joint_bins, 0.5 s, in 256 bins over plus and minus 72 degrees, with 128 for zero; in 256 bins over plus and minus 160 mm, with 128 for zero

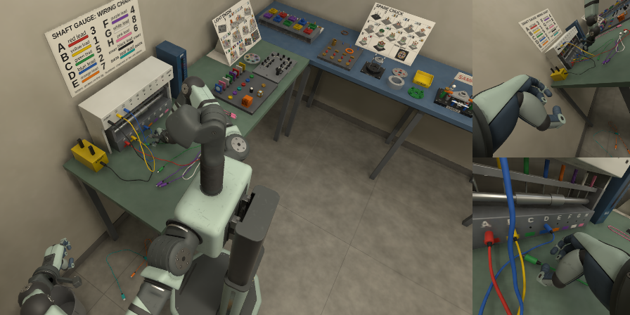R joints 114 33 8 106 14 44 41, 543 -350 899, 50 28 -82, 49 -87 0, 14, tips 14 21 91, 14 58 92, 5 37 63, -8 34 55. L joints 148 101 49 117 59 -32 -98, 393 302 1100, 5 -41 -91, -67 67 -33, 14, tips 14 -21 90, 14 -58 92, 5 -37 62, -8 -34 56. Torso joints 807. Base. Camera -157 462 2106, 19 -59 -79, -91 -40 8

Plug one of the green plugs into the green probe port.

124 126 130 123 127 126 128 44 128 128 128 128 128 128 128 128 128 128 128 128 128 128 128 128 128 128 128 42 128 128 128 128 128 128 128 128 128 128 128 128 128 128 128 128
